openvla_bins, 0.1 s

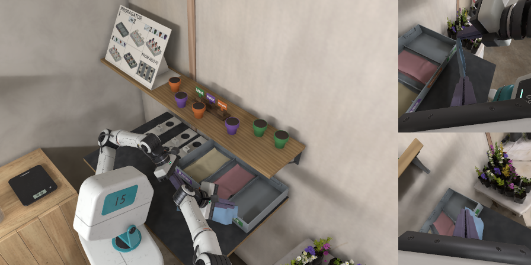R 124 286 1317, 68 27 68, -20 96 -18, 2. L -56 250 1361, 50 81 30, -25 47 -85, 2. Base. Camera 2153, -1 -75 -66

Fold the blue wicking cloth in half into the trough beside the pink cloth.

131 124 131 135 122 121 0 130 128 126 126 120 122 3 128 128 128
